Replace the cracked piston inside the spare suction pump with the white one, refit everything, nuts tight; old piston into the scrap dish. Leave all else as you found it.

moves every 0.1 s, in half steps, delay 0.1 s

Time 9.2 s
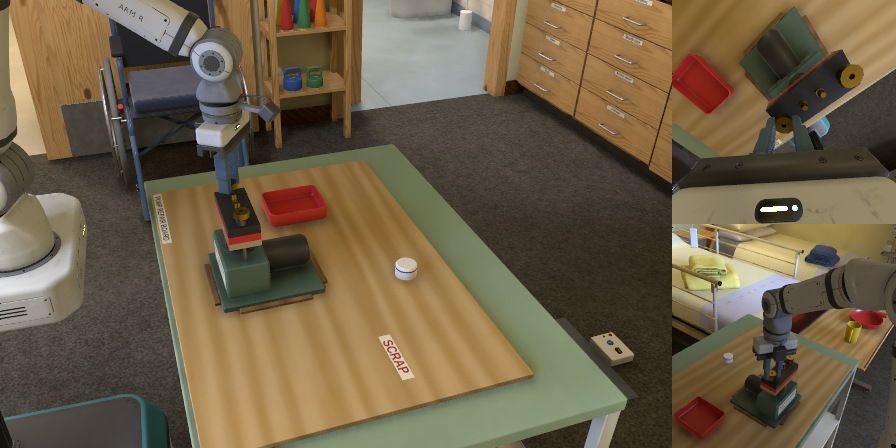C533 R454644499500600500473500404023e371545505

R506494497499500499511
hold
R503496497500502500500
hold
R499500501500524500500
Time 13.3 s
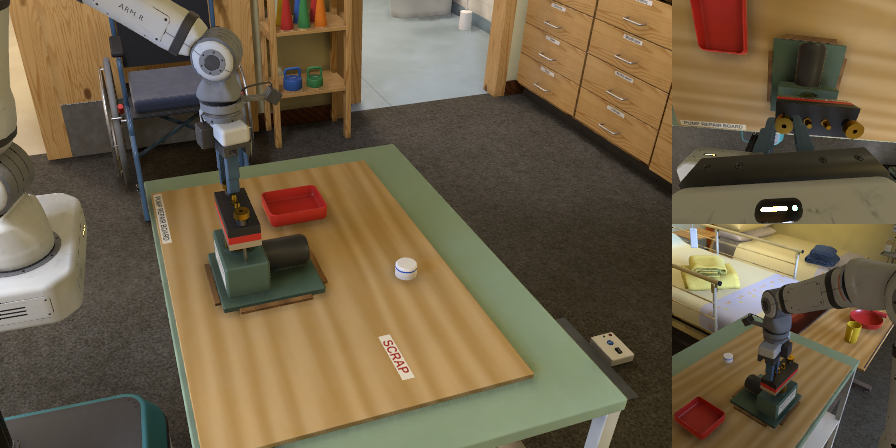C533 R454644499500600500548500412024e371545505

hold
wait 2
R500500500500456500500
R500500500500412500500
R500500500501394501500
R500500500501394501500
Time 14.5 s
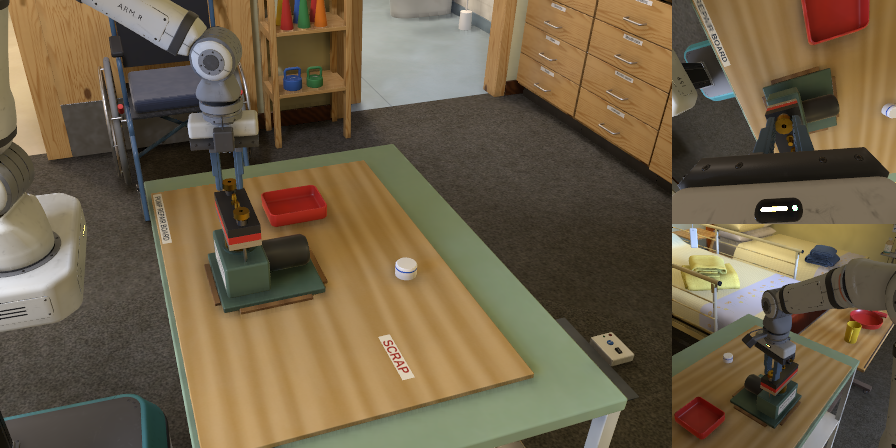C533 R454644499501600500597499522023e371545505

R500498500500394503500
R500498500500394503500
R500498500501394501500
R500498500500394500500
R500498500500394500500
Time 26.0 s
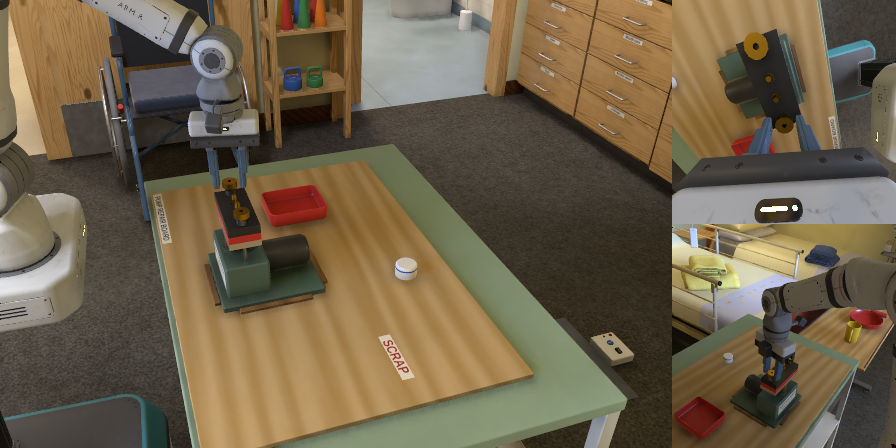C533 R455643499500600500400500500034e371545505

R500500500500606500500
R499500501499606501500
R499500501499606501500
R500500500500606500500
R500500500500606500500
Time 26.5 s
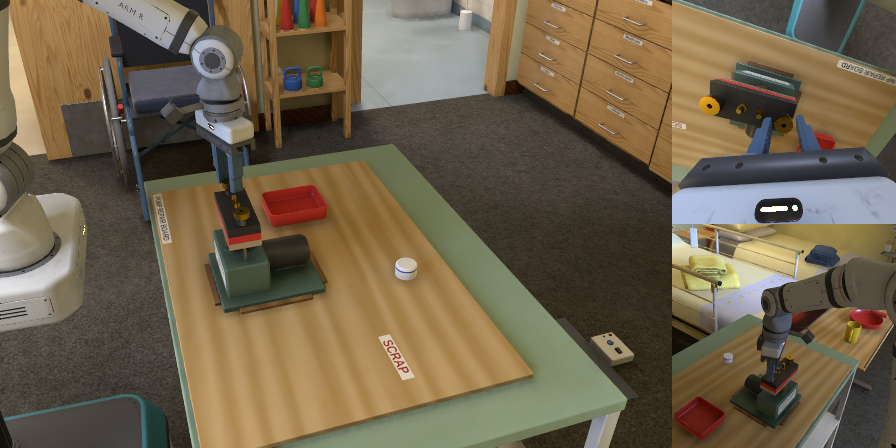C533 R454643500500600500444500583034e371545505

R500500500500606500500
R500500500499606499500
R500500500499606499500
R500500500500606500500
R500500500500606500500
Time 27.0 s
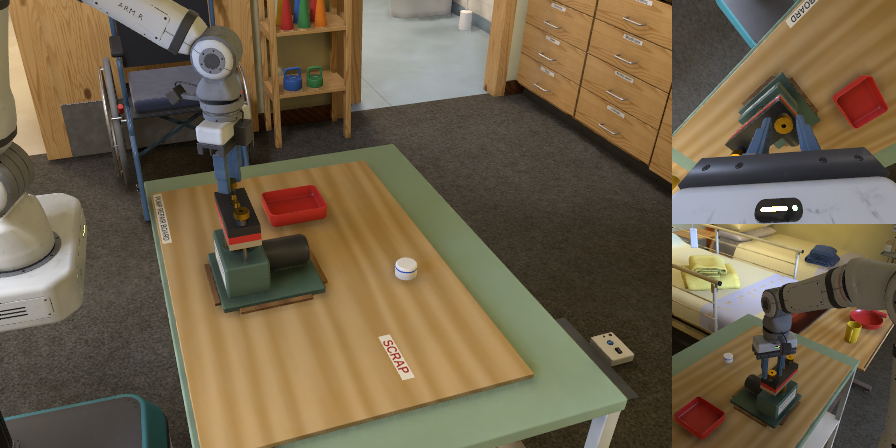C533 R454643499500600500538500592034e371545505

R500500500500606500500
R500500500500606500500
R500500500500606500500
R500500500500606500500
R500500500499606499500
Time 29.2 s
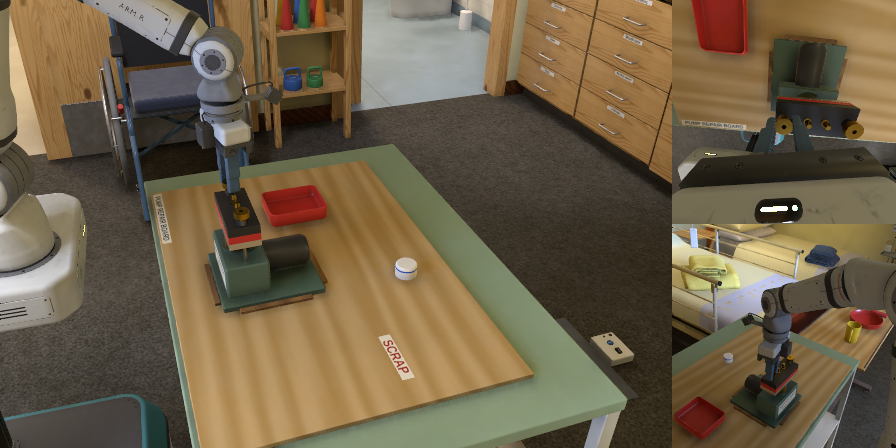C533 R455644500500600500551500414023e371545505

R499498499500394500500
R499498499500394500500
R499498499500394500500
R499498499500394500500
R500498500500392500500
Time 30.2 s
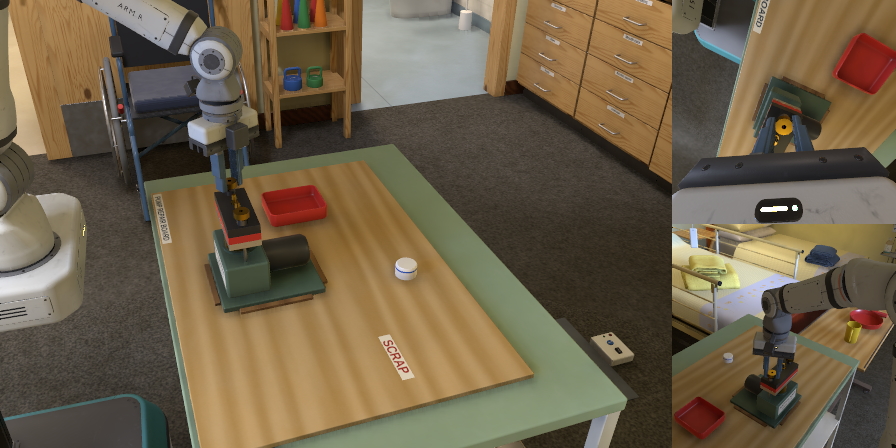C533 R454643500500600500561500579023e371545505

R503496500500394500500
R503496500500394500500
R503496500501394501500
R503496500501394501500
R501496501500394500500
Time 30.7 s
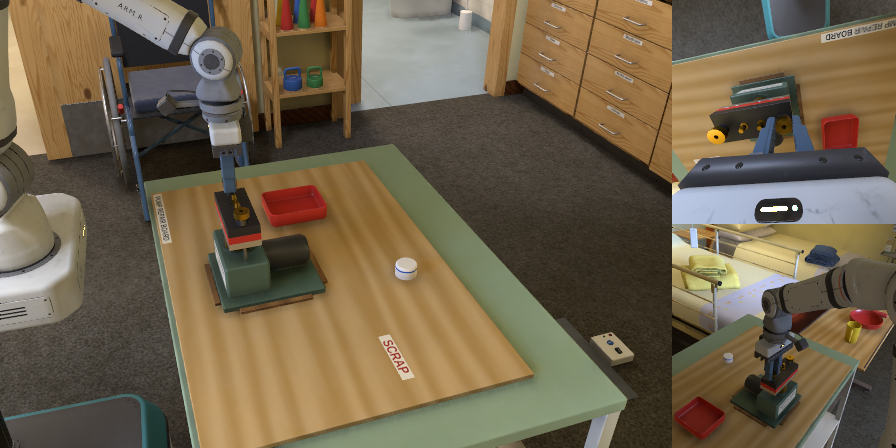C533 R454643499500600500468500595023e371545505

R501496501501394499500
R501496501501394501500
R501496501500394500500
R501496501503392500500
R501494501501392501500
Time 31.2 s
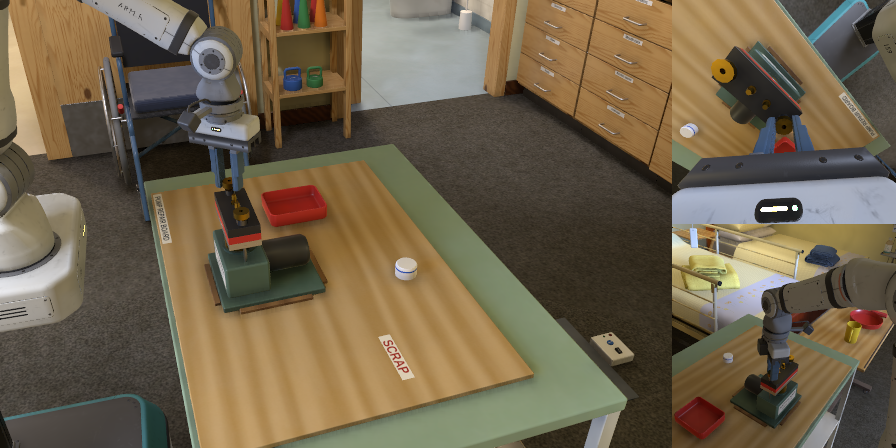C533 R454643499500600499404500527023e371545505

R500494503501394501500
R500494503501394501500
R500494503501394501500
R500494503501394501500
R500494503501394501500
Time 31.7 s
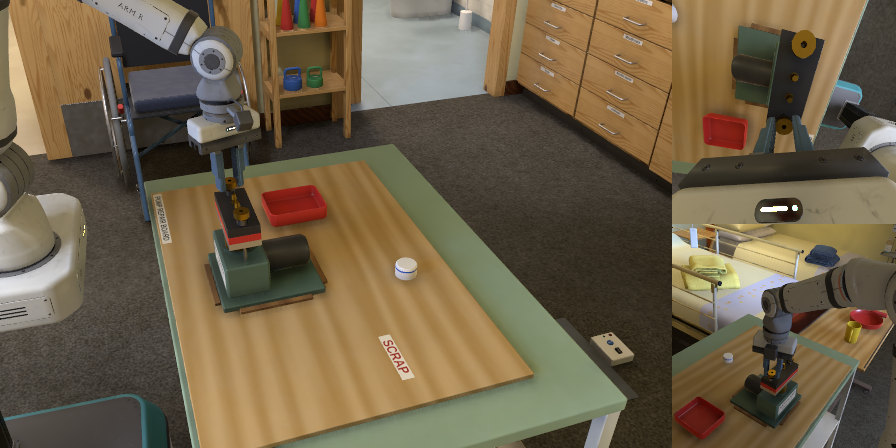C533 R455643499500600500425500434023e371545505

R499494501501402501500
R499494501501438501500
R499494501501476501500
hold
hold
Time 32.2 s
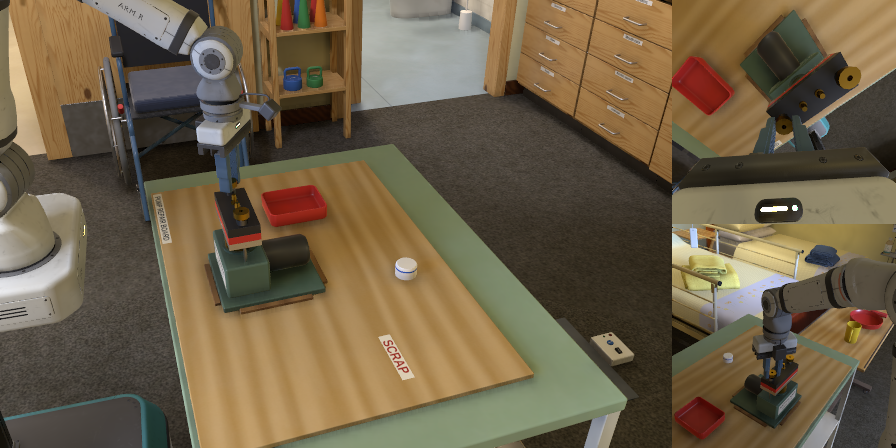C533 R455643499500600500472500404023e371545505

R499494501500500500511
hold
hold
hold
R500502500501508501500
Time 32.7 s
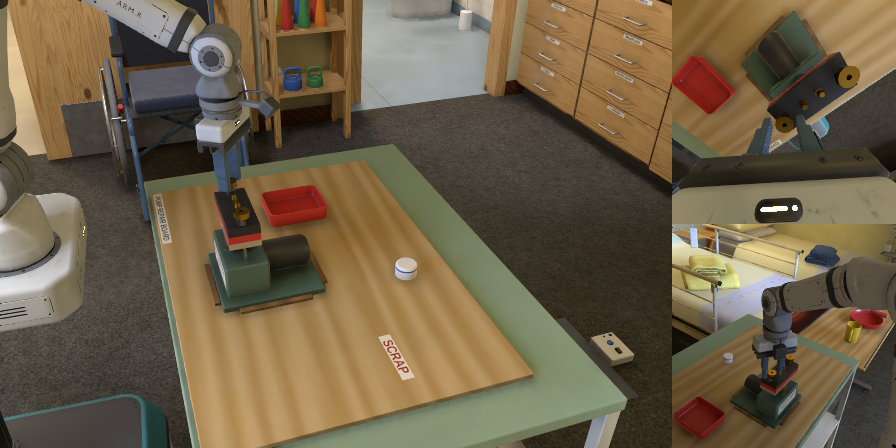C533 R455642500501600500473500404034e370545505

R500500500501544501500
R499500499500584500500
R499500499500602500500
R500500500500606500500
R500500500499606501500
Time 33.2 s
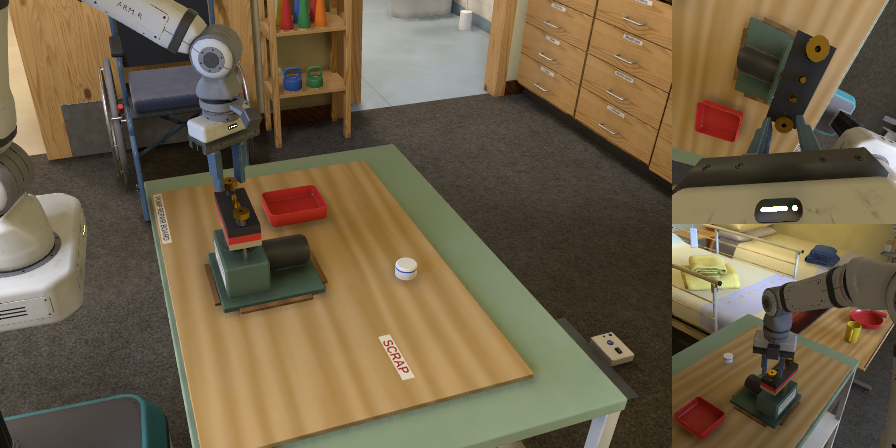C533 R454643499500600501423501437034e371545505

R500500500499606501500
R499500501500606500500
R500500500499606499500
R500500500500606500500
R500500500500606500500
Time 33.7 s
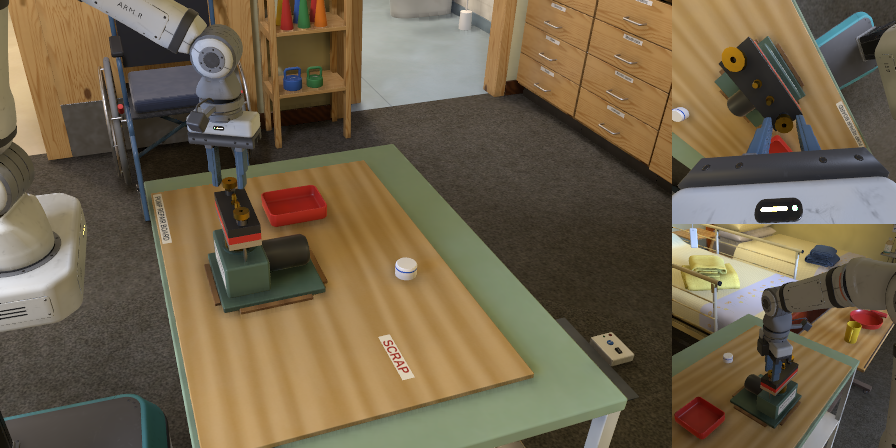C533 R455643499500600500404500529034e371545505

R500500500500606500500
R500500500500606500500
R500500500500606500500
R500500500499606501500
R500500500499606501500
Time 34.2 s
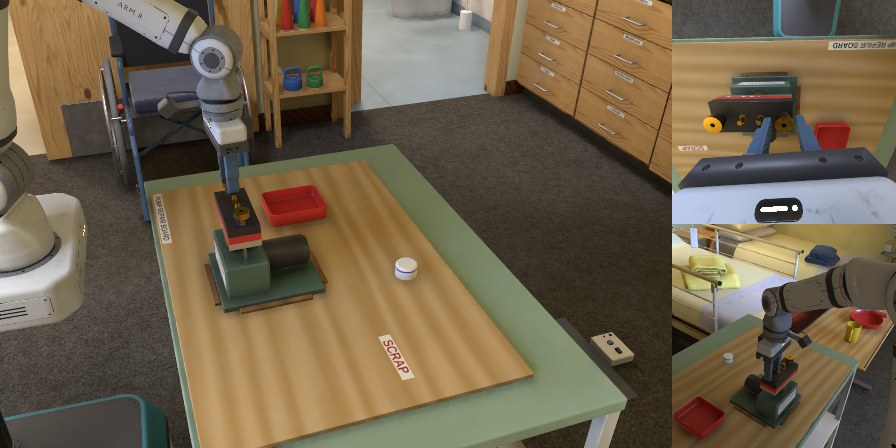C533 R455643499500600500471500596034e371545505

R500500500500606500500
R499500499499606499500
R499500499499606499500
R500500500500606500500
R500500500500606500500
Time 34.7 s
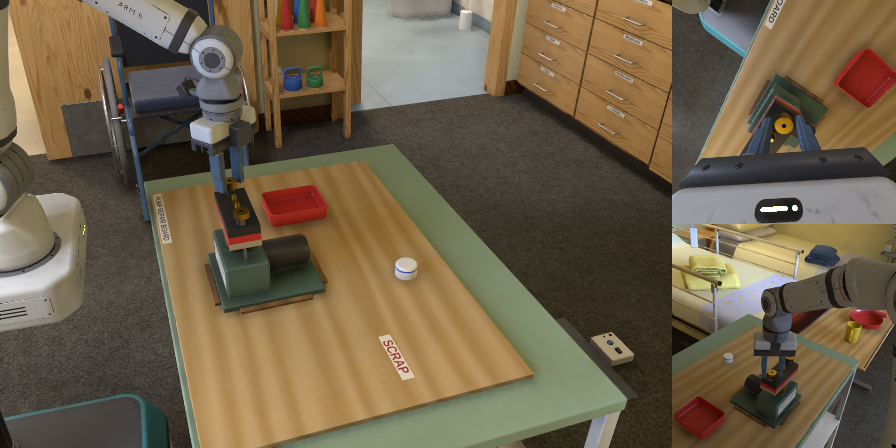C533 R454643499500600500563500577034e371545505

R500500500500606500500
R499500501500606500500
R500500500500606500500
R500500500499606499500
R500500500499606499500
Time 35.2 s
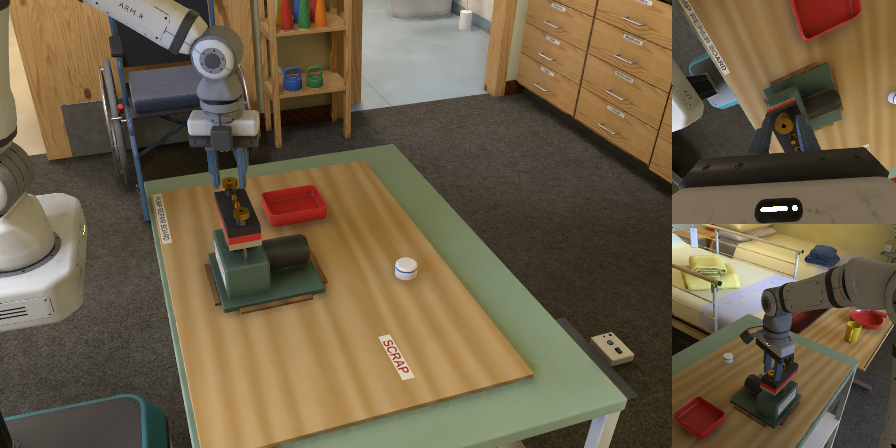C533 R455643499500600500600500490034e371545505

R500500500500606500500
R500500500500606500500
R500500500500600500500
R499500501499564499500
R500500500
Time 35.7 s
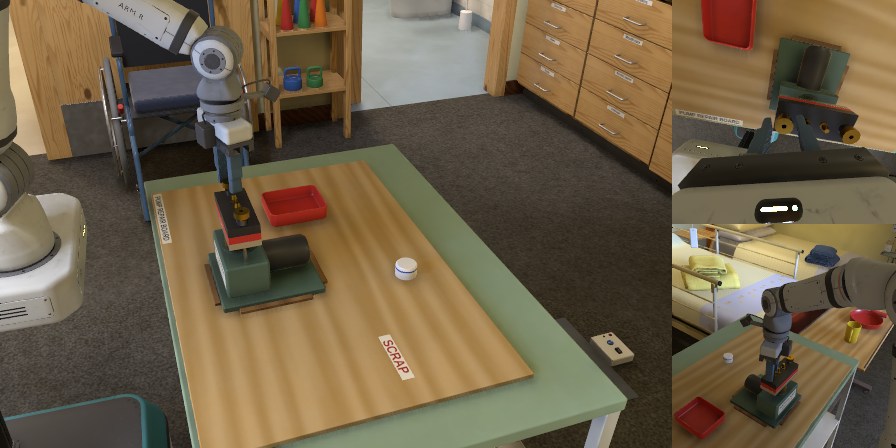C533 R454643499500600500552500414034e371545505

hold
R500500500500500500466
R500500500
hold
hold
hold
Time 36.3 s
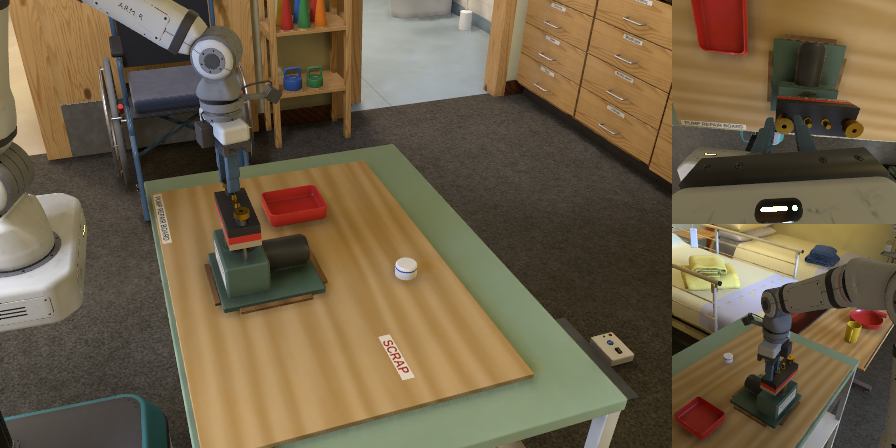C533 R455643499500600500548500412024e371545505

hold
hold
hold
R500498500501456501500
R500498500501412501500
R500498500500394500500
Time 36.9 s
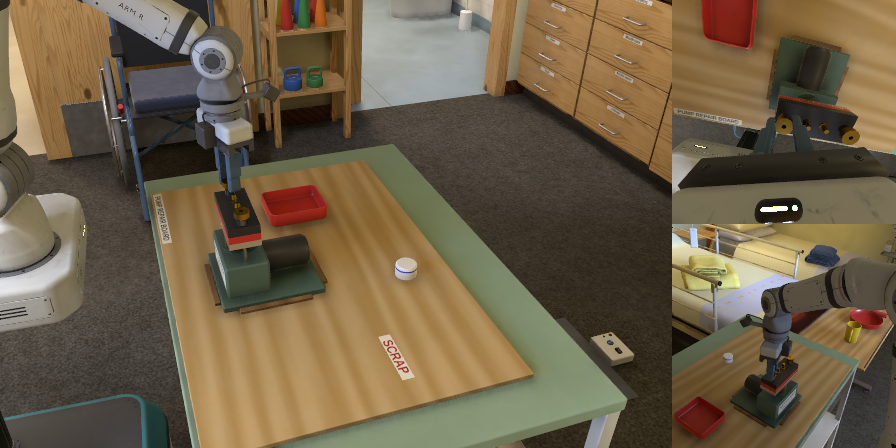C533 R455643499500600500566500425023e371545505

R500498500501394501500
R500498500501394501500
R500498500501394501500
R500498500501394501500
R500498500501394501500
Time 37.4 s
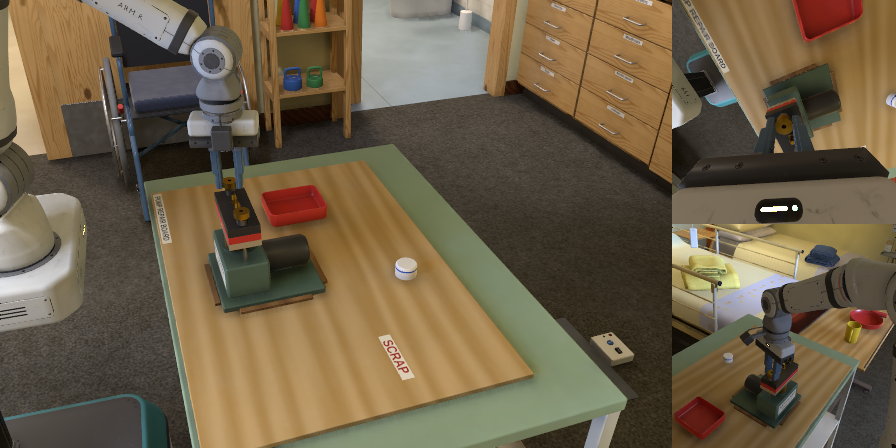C533 R454643499500600500599500513023e371545505

R500498500501394501500
R500498500501394501500
R500498500501394501500
R500498500501394501500
R500496500500394500500
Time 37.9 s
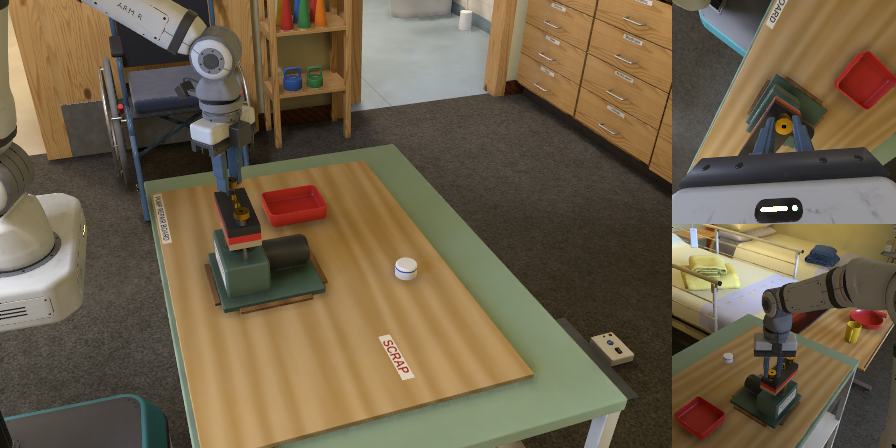C533 R454643499500600500545500589023e371545505

R500496500500394500500
R501496501500394500500
R501496501500394500500
R501496501500392500500
R501496501500392500500
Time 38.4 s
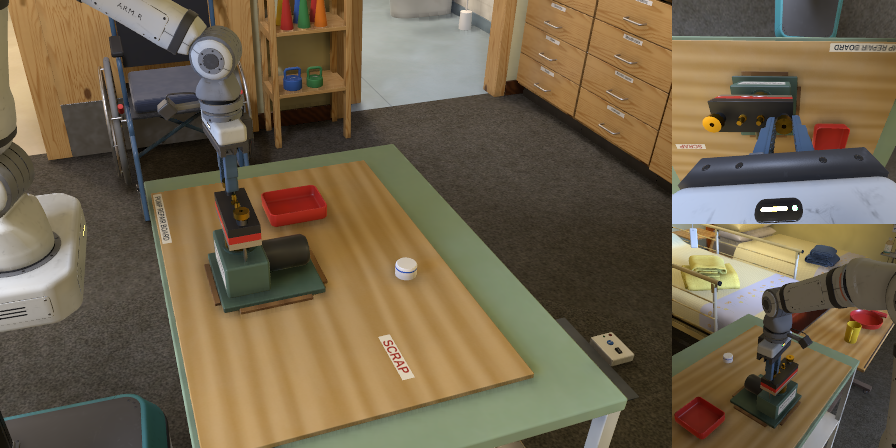C533 R454643499500600500451500587023e371545505

R501496501500394500500
R501496501500394500500
R501496501500394500500
R501496501500394500500
R501494501500394500500
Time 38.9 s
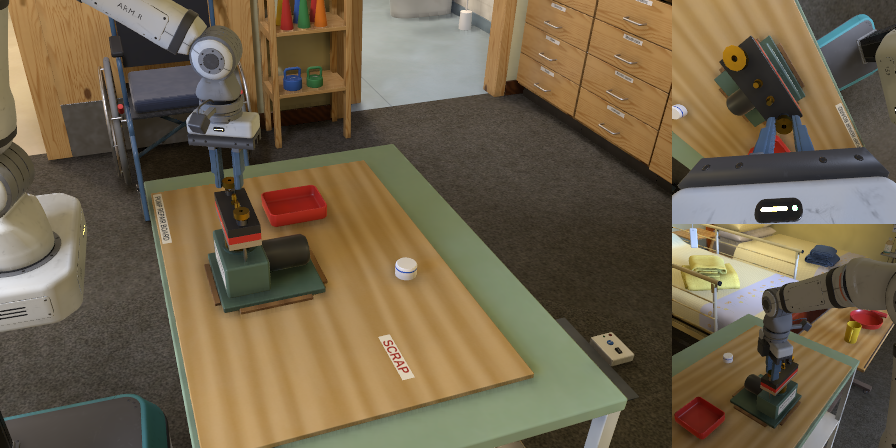C533 R454643499500600500400500507023e371545505

R500494503500394500500
R500494503500394500500
R499494501500394500500
R499494501500392500500
R499494501500400500500
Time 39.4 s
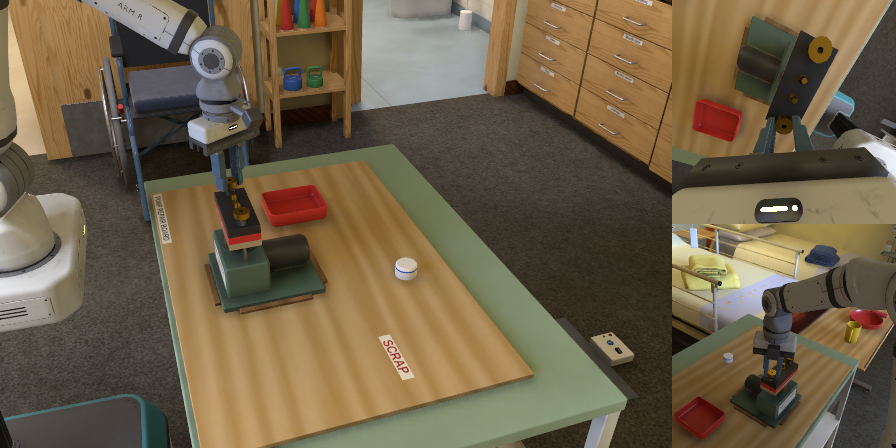C533 R455643499500600500439500421023e371545505

R500498500501438501500
R500500500501478501500
R500500500500496500500
hold
R500496500500502500500
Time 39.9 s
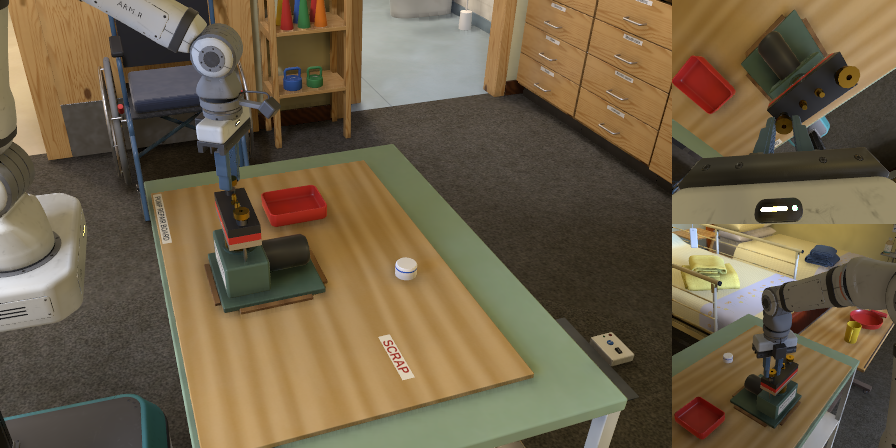C533 R455642500500600500473500404023e371545505

R505472493500510500500
R511448485500524500500
R529456466500558500500
R546480447499592501500
R557498435499608501500
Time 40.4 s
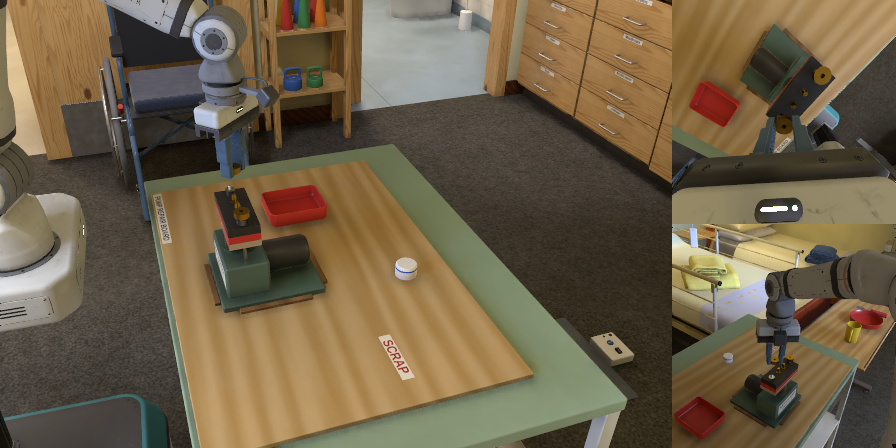C533 R459634494500600501444501417023e371545504

R554500435499610499500
R551498435499610499500
R553498436499610499500
R554500435499610501500
R554500435499610501500
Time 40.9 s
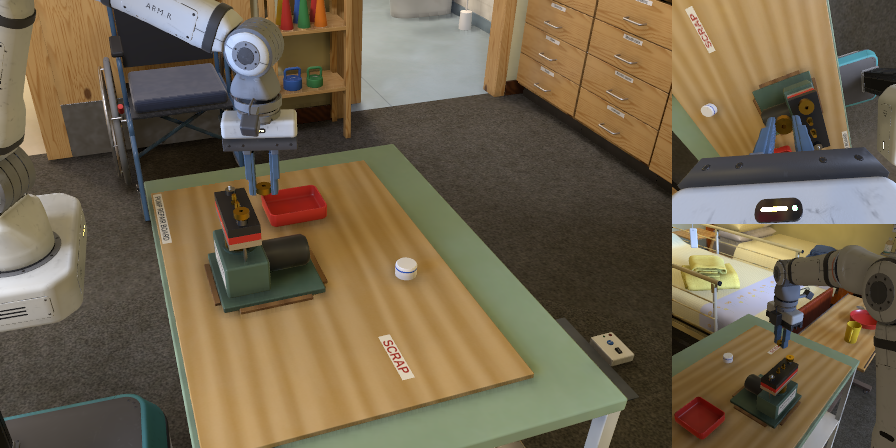C533 R473634477500600500400500504023e385549498

R554500435499610499500
R553502436499608499500
R550514439499604499500
R547534444500596500500
R531558463500564500500
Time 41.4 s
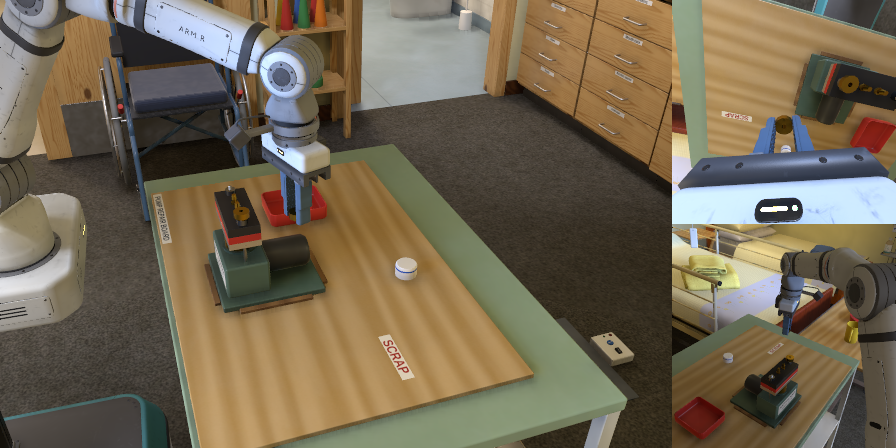C533 R487636459500600500448500586023e400558490

R515578484499530499500
R502586496499510499500
R499590499
R500590500
R499590501
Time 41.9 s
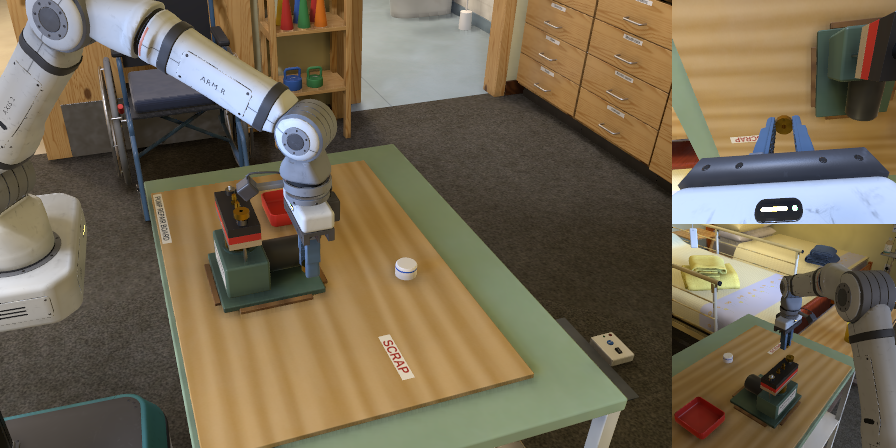C533 R490658456500600500469500595023e408565485

R499588501
R497586500
R499572501
R499554501
R500536500
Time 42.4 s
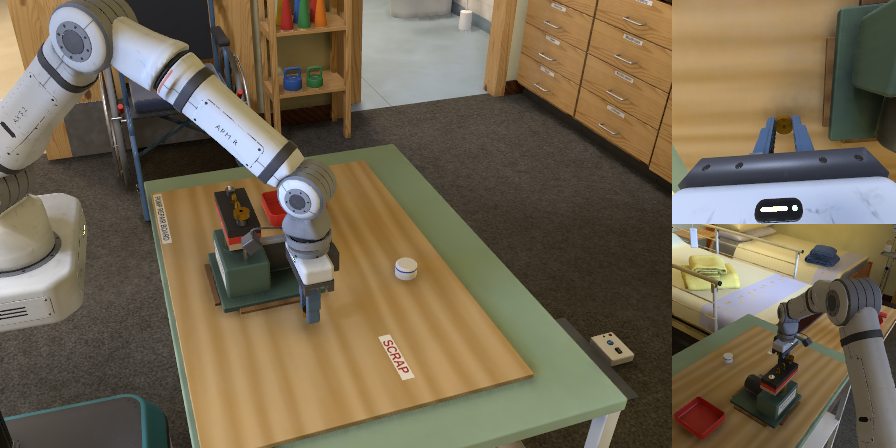C533 R490680456500600500468500595023e415572483

R500526500
R500512500
hold
hold
R499504501500500500513
hold
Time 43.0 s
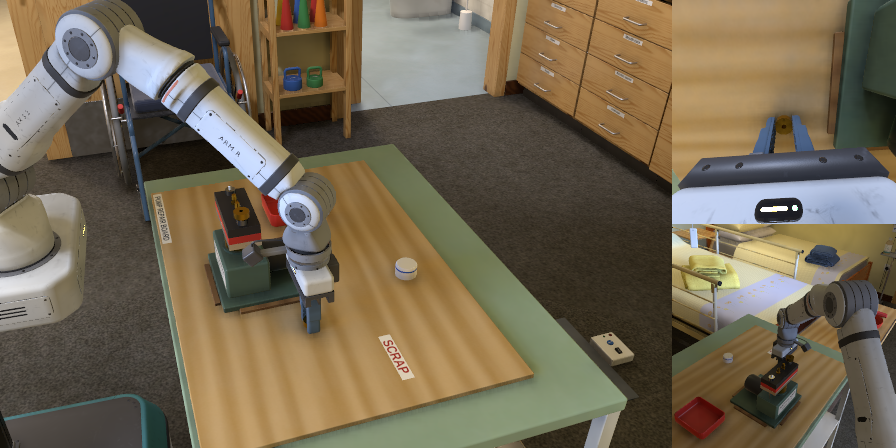C533 R490684456500600500468500595023e417574482

hold
hold
R500486500
R500458500
R500430500
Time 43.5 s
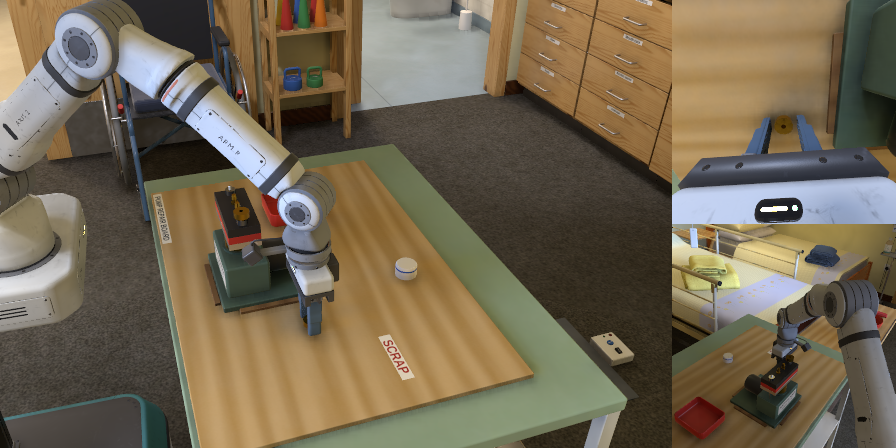C533 R490683456500600500468500595036e417574482

R500414500
R501406499
R501402499
R500402500
R500404500
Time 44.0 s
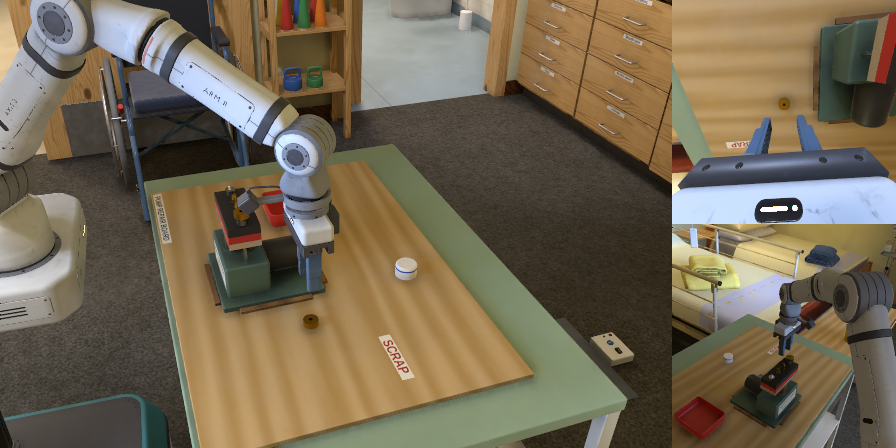C533 R490659456501600500468500595036e409566485

R496406504500510500500
R488412508500526500500
R475430517500552500500
R460458528501582501500
R449482536501600501500
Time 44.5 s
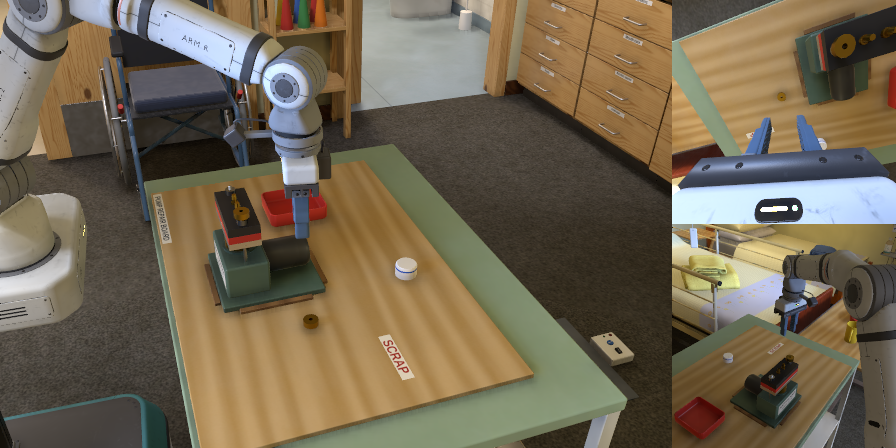C533 R486637459501600500496500600036e401559488

R447494537499606501500
R447500537499606501500
R447502537500606500500
R447500534500608500500
R447500537500608500500
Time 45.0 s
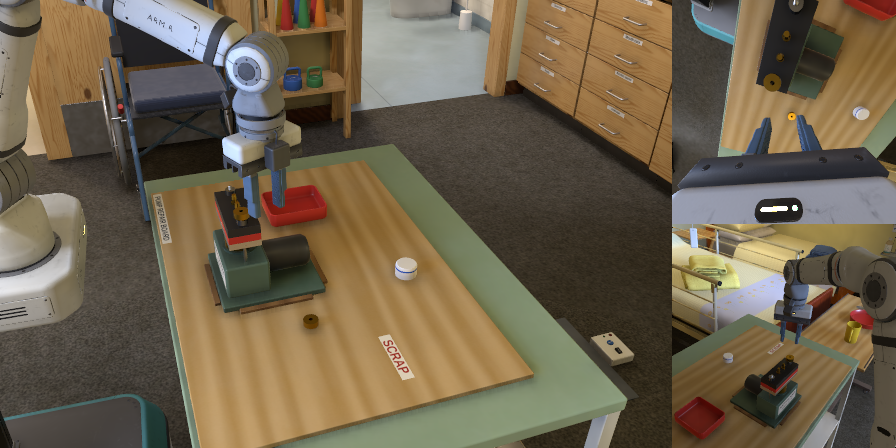C533 R472636469500600500581500559036e388551494

R455508533500596500500
R462518526500578500500
R475520517500552500500
R488510508500524500500
hold
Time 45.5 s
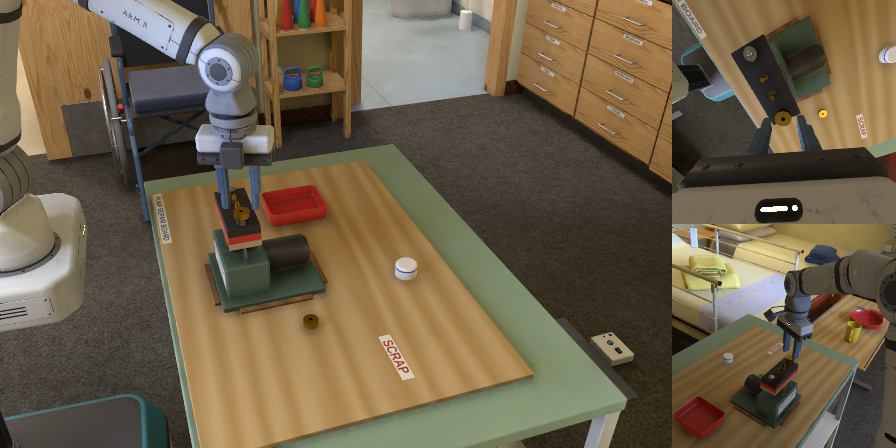C533 R462639476500600500600500494036e379547498

hold
hold
R499510501
R499518501
R499524501
R500522500
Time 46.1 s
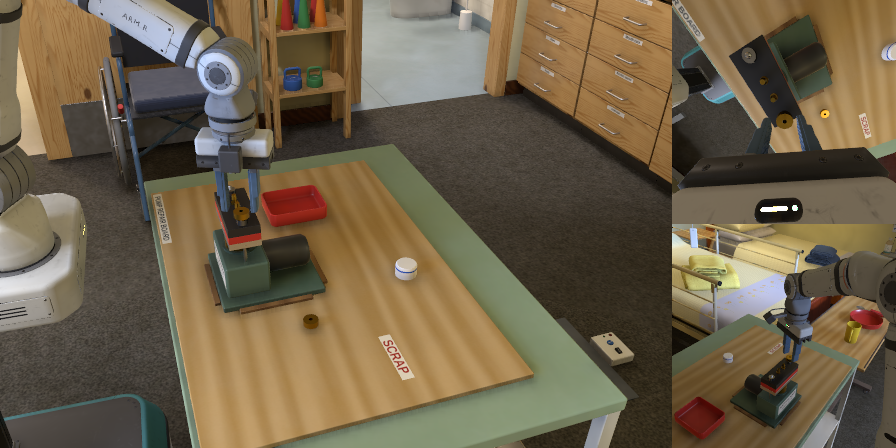C533 R462641476500600500600500493036e379547498

R500514500
hold
hold
R499500499500500500464
hold
hold
